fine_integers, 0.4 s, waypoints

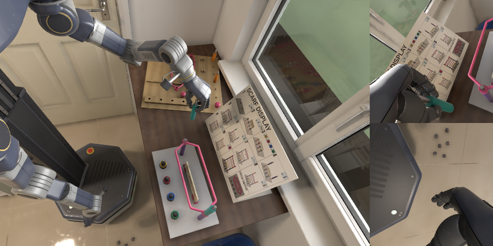R 66 -224 464, -81 12 -58, 50 -38 -78, 96, tips 15 -12 123, 21 106 124, 4 106 125, -13 107 122, -28 104 102. L 537 112 1015, 1 1 -100, -94 33 -1, 12, tips 16 -31 124, 21 -58 125, 4 -59 126, -12 -53 122, -27 -55 109. Base. Camera 459 -356 1656, 6 52 -85, 99 8 12
6607,-22416,46392,-20044,-12518,9322,9600,1496,-1206,12306,2111,10566,12424,395,10633,12532,-1254,10670,12162,-2815,10437,10222,53690,11236,101521,-18075,25507,53,1219,1567,-3146,12402,2144,-5809,12526,416,-5920,12556,-1239,-5264,12167,-2742,-5491,10941,0,0,0

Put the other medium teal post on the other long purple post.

6638,-22431,46389,-20044,-12519,9313,9600,1492,-1200,12307,2112,10562,12425,393,10631,12533,-1256,10666,12164,-2816,10434,10224,52236,3689,102039,-16027,26744,47,0,1636,-4114,12114,2095,-5329,12365,398,-5369,12303,-1240,-5259,12169,-2747,-5485,10942,-7,-3,0
